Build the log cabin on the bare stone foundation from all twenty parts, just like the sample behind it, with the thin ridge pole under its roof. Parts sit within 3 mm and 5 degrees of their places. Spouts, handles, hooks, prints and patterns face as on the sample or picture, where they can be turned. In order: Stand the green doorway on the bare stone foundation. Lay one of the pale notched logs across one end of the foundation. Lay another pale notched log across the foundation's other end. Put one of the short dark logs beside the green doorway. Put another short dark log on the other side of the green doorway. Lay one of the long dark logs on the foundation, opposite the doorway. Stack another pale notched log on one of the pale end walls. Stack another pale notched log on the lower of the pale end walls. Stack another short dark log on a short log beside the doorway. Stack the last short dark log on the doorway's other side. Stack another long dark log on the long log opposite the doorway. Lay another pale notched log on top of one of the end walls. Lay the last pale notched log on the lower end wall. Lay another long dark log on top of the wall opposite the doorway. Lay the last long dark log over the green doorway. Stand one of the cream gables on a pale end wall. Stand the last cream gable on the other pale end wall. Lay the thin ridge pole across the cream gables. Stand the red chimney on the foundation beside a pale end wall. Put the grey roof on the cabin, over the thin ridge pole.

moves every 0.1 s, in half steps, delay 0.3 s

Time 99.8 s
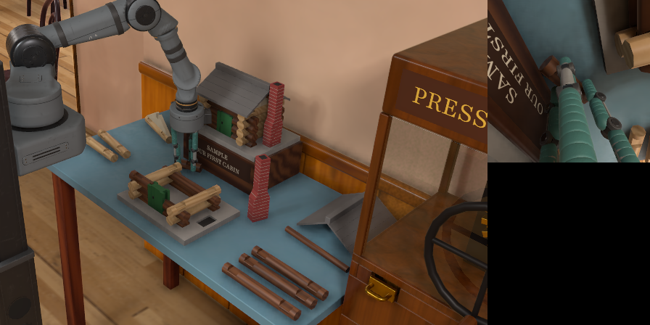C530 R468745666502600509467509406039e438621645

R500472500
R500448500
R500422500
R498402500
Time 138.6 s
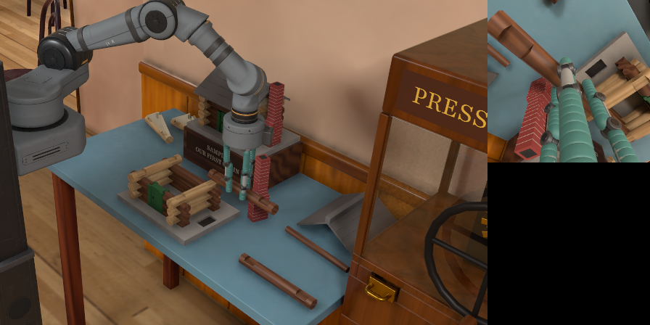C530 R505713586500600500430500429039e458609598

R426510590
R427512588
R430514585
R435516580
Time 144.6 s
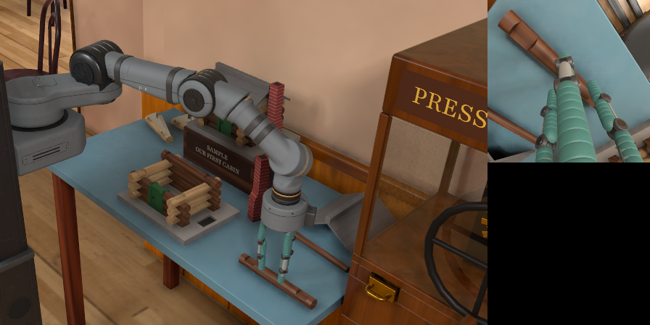C530 R530738538498600501431500428054e484639562

R500528500
R500520500
R500514500
hold
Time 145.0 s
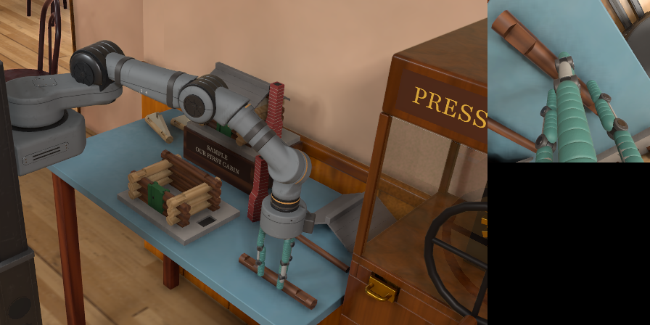C530 R530743538498600501431499427054e484643562

hold
R500500500
hold
R500500500500500500475
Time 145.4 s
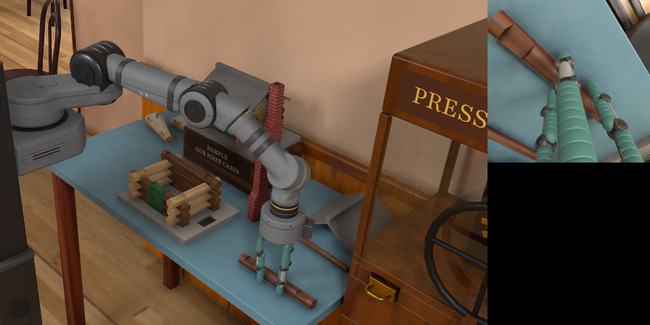C530 R530746538498600501432500427054e484645562

hold
hold
hold
hold
hold
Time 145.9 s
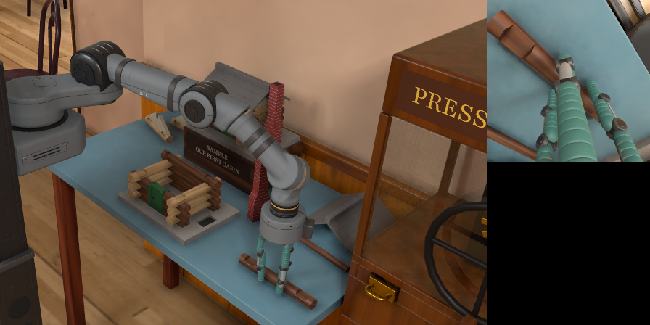C530 R530746538498600501432500427045e484645562

hold
hold
hold
R500492500
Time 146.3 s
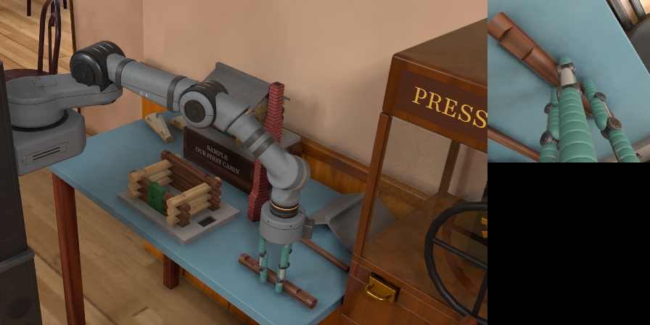C530 R530746538498600501432500427039e484645562

R498482502
R487466511
R472454524e473458531
R451442542
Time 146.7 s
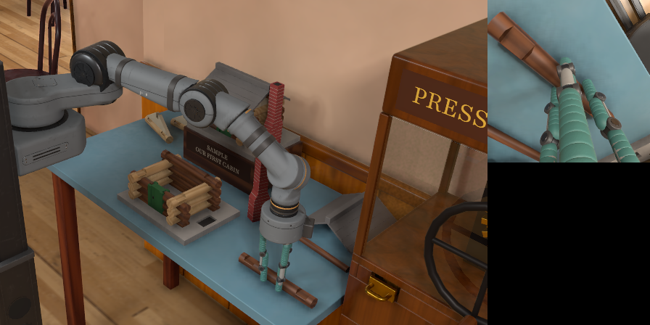C530 R530745538499600501432500427039e484645562

R433438559
R421438568500502502500
R419436570
R418438572
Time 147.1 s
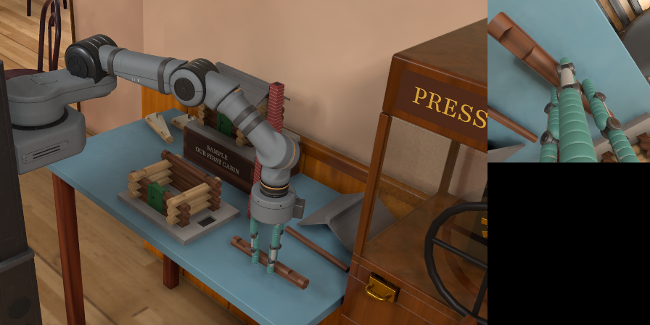C530 R523735545500600501432501427039e478636568

R416442571
R414446573
R413452575
R412468579
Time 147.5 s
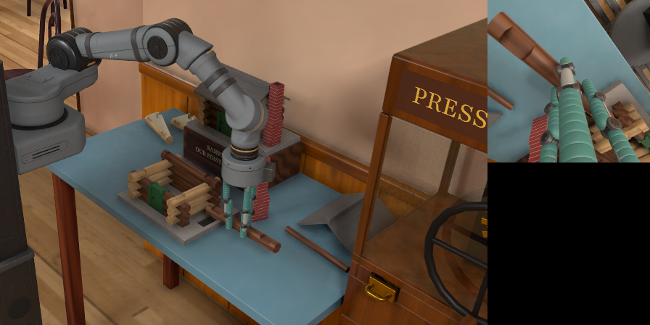C530 R503720562500600500431501428039e458614584

R410484580
R408498580
R406506581e433472540
R406510581e438474539
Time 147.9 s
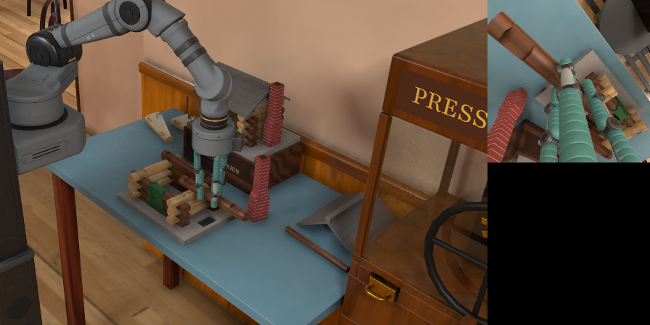C530 R487713576500600500431500428039e446604592

R408512582e454472539
R415516577500502502500e461476538
R423520569e470488534
R444518549e484492525
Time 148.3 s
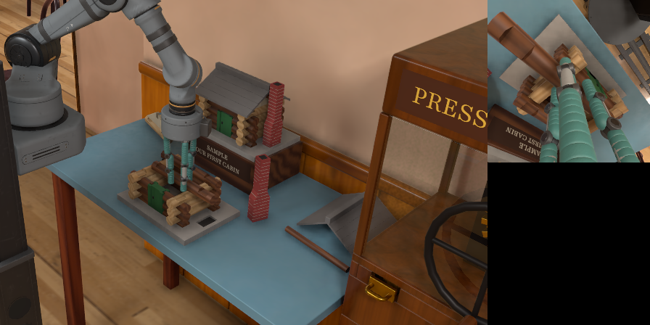C530 R467714593500600500431500428039e431596601

R467514527502500502500e497496514
R489508512
hold
R500500500
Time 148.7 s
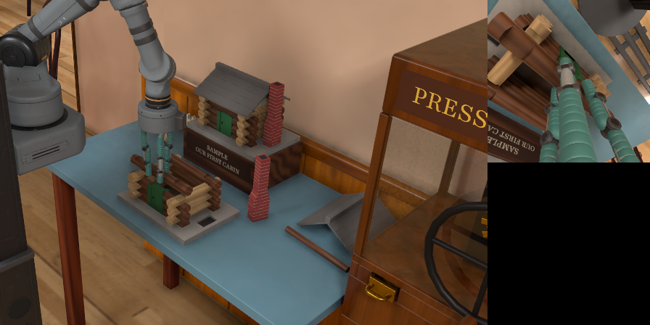C530 R452718605499600500430499428039e424592608

hold
hold
R502502500
R502506500500498502500
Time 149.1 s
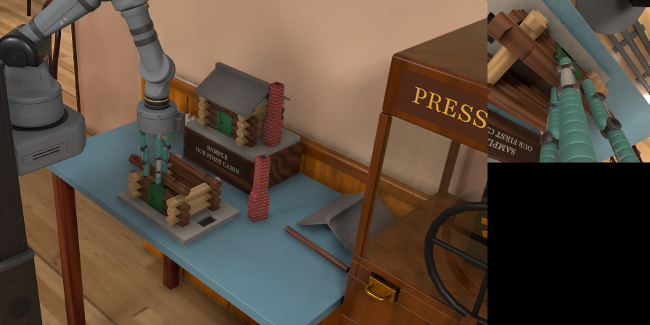C530 R451718606498600500430499429039e424592609

R500518500
R500528500
R500530500
R500522500
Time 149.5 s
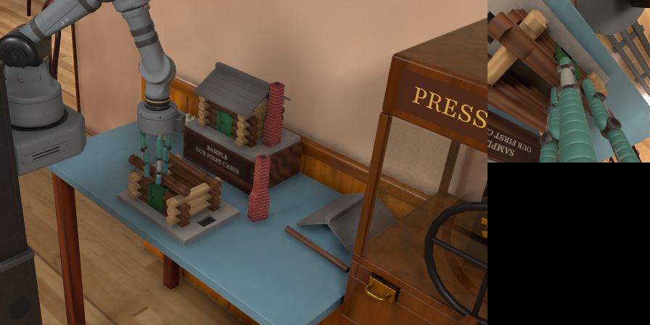C530 R451720606497600500431498428039e426594609

R500512500
hold
hold
R500500500500500500515
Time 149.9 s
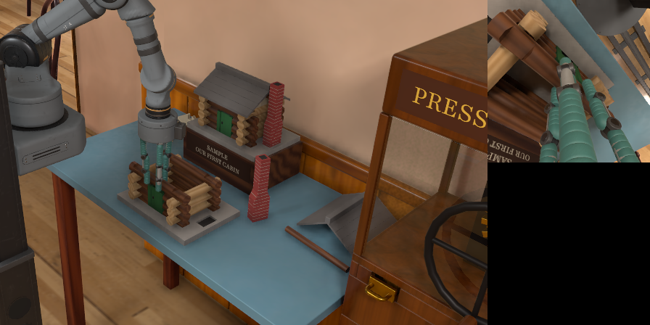C530 R451725606497600500431498428039e429597609

hold
hold
hold
hold
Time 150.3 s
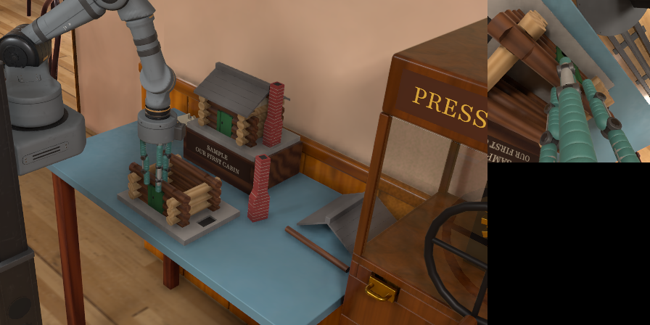C530 R451725606497600500431498428045e429597609

hold
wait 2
R500492500500500500493
R500482502
R499466506
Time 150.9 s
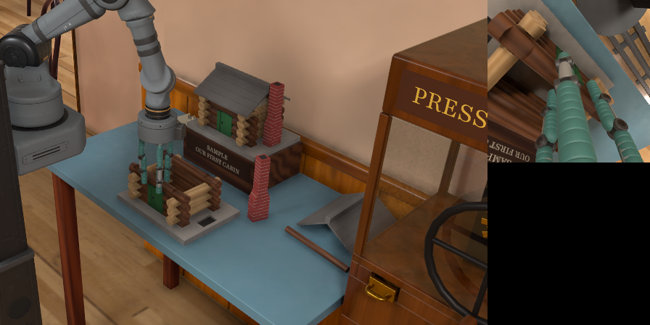C530 R451725606497600500431498428054e429597609

R495452515
R488452544
R481462576502500502500
R479474602503500505500
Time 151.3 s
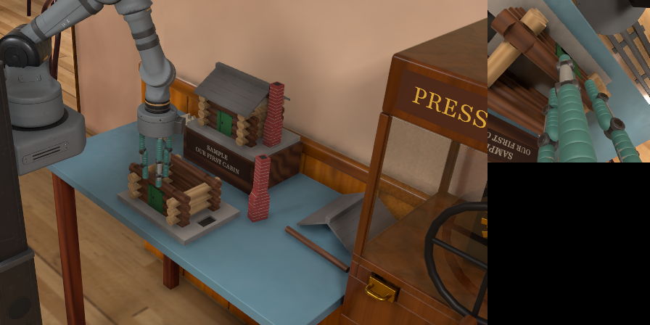C530 R451720607498600500431498428047e426594609

R480484614
R483488619503498503500
R487488620505498503500
R493490620505500503500
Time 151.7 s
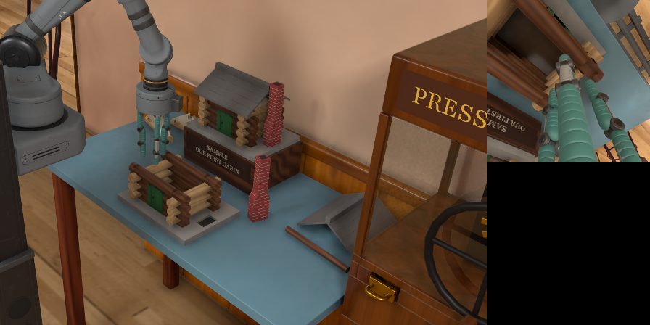C530 R447712624496600501431498428047e419588618

R499492621505500503500
R505494622507500504500e498524555
R510496621507500504500
R514500620
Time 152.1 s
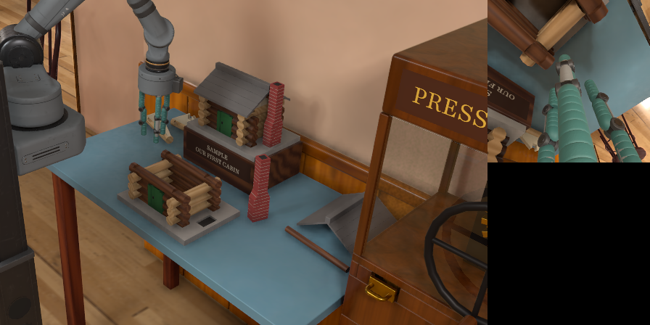C530 R445709653494600502431497427047e415590635

R520502619505498503500
R526504619
R533506616508500502500
R536514615508500502500
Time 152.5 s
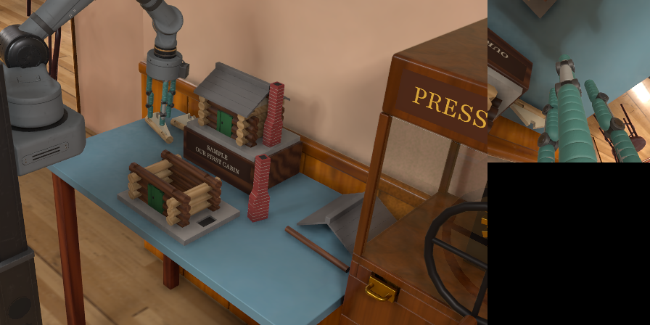C530 R447709675491600504432497427047e417595645

R540524612505500503500
R546536607505500503500
R549548599508500502500
R547552591
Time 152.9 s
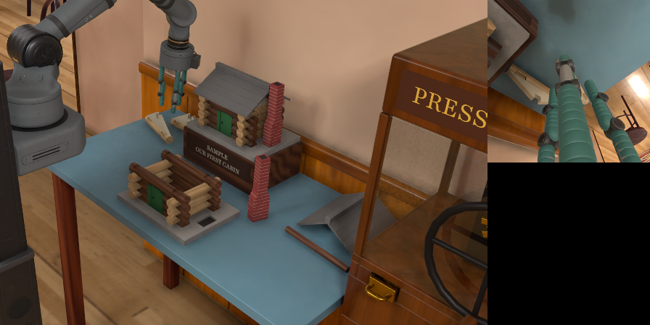C530 R453711700489599506432497426047e423605659

R542552577506500501500
R531544552
R521534527
R510516510
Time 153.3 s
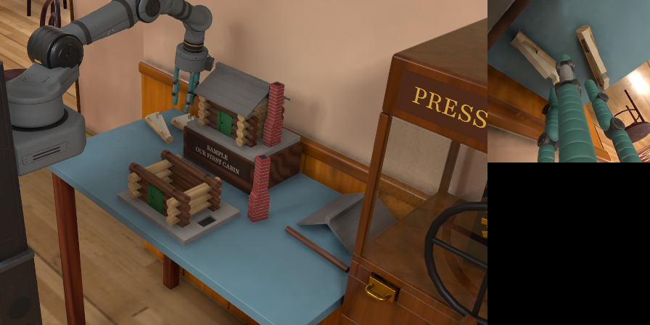C530 R462721720487599508433497426047e435624671

hold
hold
hold
R504502501
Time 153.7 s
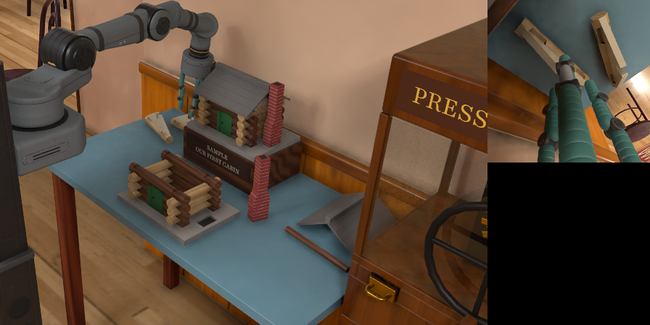C530 R465726725487599509433498426047e441637673

hold
R502506500
R502516500502500500500
R502528500
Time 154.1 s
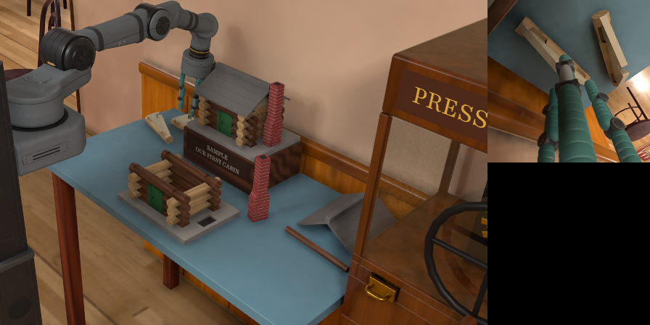C530 R465726726487599510432498426047e441637673

R502534500
R502538502
R502538502
R500534500
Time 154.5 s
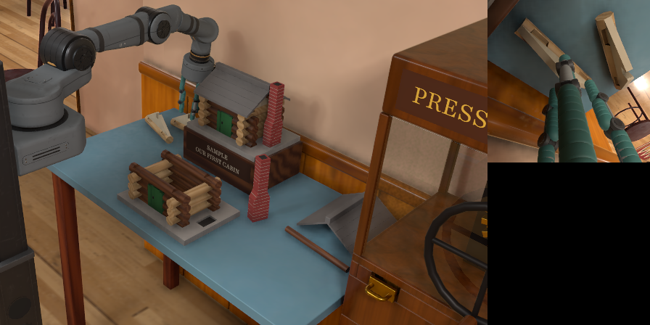C530 R465731726487599510432499426047e441639673

R500526500
R500516500
hold
R502502500
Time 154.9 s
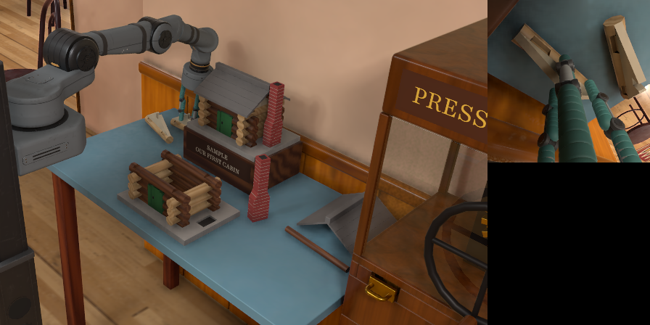C530 R466738726487599510432498426047e442646673

hold
R500500500
R500500500500500500462
hold
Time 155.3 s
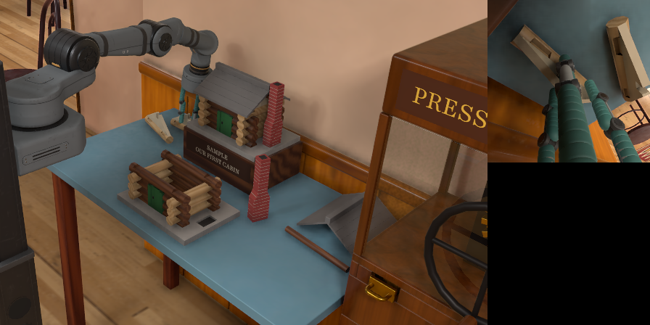C530 R466740726487599510432499426047e443648673

R500500500
hold
hold
hold
hold
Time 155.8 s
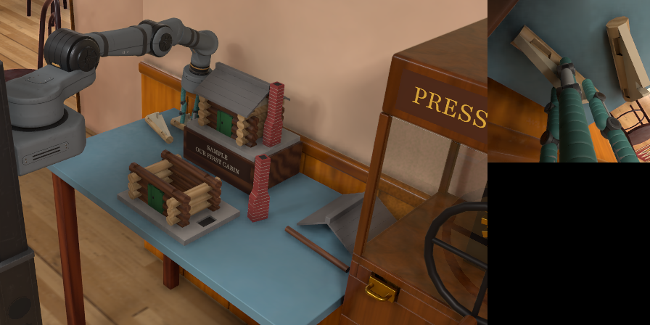C530 R466740726487599510432499426030e443649673

hold
hold
hold
R500496500
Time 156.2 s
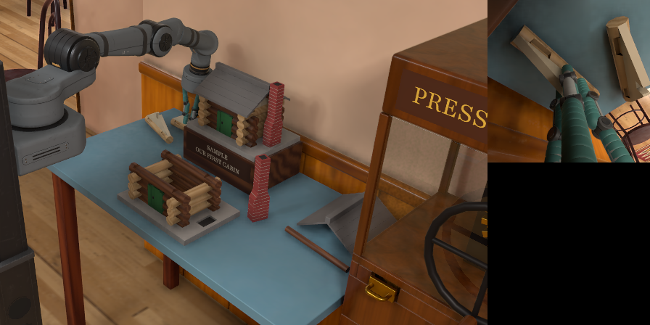C530 R466740726487599510432499426018e443649673

R500488500
R497470497500498500500
R488448489500496500500e477438503
R478426479500494498500
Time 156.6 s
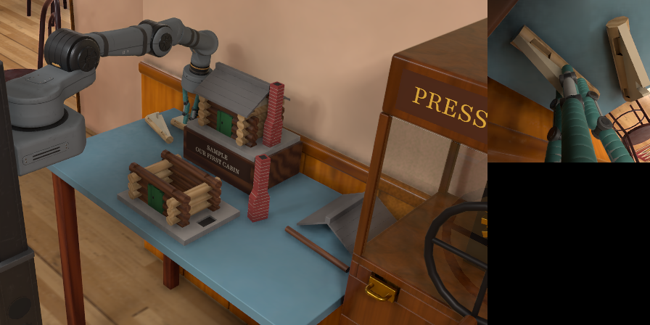C530 R466740726487599510432499426018e443648673

R466410468498490498500
R451414452498484500500
R441430435498480502500
R432452419496476501500
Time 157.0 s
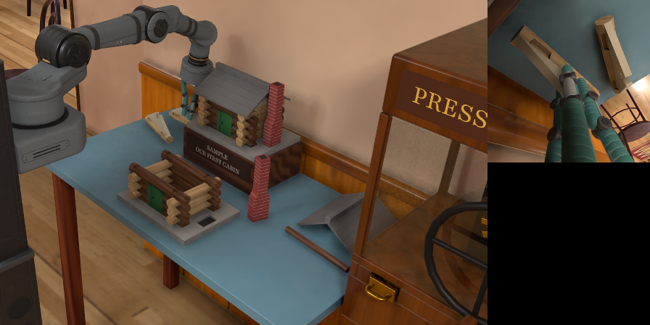C530 R463727723487598512435500424018e436630672

R426466409496470501500
R428476402496466501500
R433478397498466502500
R441480390498464502500
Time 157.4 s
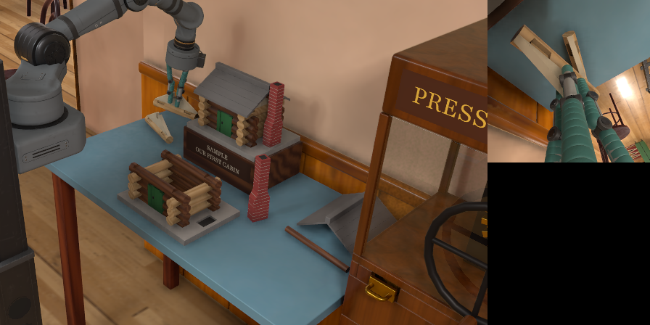C530 R452714711486599510445501416018e427613666

R450480386496462501500
R461480382496458501500e468454442
R474480381496458501500
R489482378498456502500
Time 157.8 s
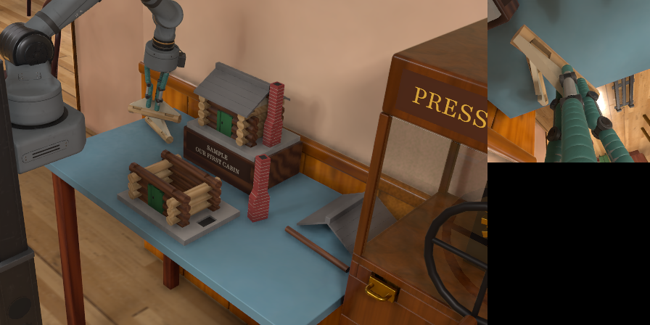C530 R438709689484599507468501405018e416598654

R505484378498456502500
R523490378496456501500
R539496382496456501500
R552500387498458502500
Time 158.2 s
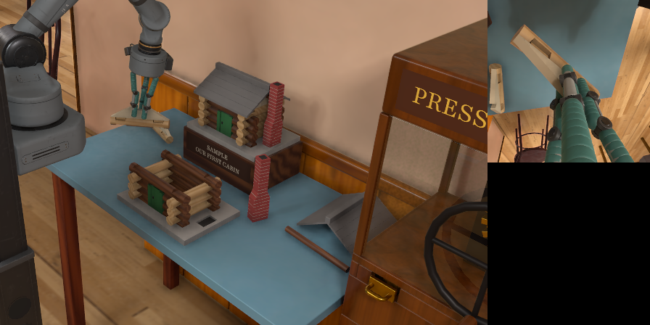C530 R432705664484599502498501400018e410588641

R565504392498460500500
R576508398498462500500
R581510404496464499500e559516464
R588508411498466500500e560520462
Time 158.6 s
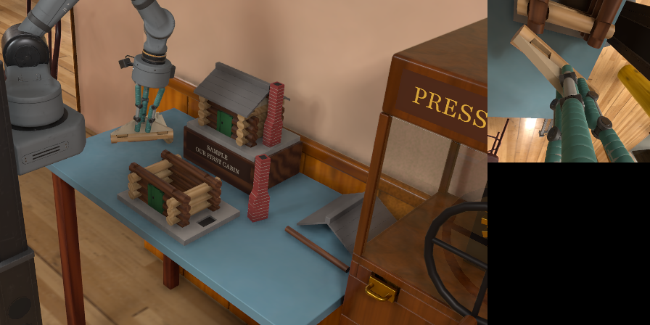C530 R441703637484599496532502405018e418584628

R593508416498466500500e565524466
R595510423498470500500e569524468
R593514433498472498500e564530471
R577512448498478498500
